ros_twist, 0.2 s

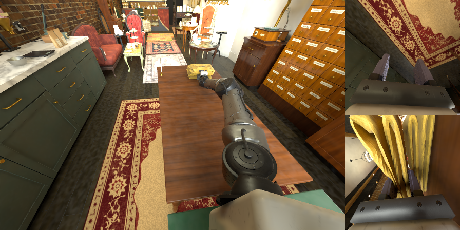R 210 -1057 68, 28 -96 -4, -1 4 -100, 29. L 540 136 70, 0 0 -100, -92 38 0, 60. Base. Head -74 45. Camera 183 -78 515, 20 -68 -71, -96 -28 0

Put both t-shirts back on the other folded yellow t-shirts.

right_twist: {linear: {x: 0.000, y: 0.000, z: 0.003}, angular: {x: -0.02, y: -0.03, z: 0.00}}
right_gripper: {position: 0.069}
left_twist: {linear: {x: 0.000, y: 0.000, z: 0.000}, angular: {x: 0.00, y: 0.00, z: 0.00}}
left_gripper: {position: 0.060}
cmd_vel: {linear: {x: 0.000, y: 0.000}, angular: {z: 0.00}}
head: {pan: 0.00, tilt: 0.00}
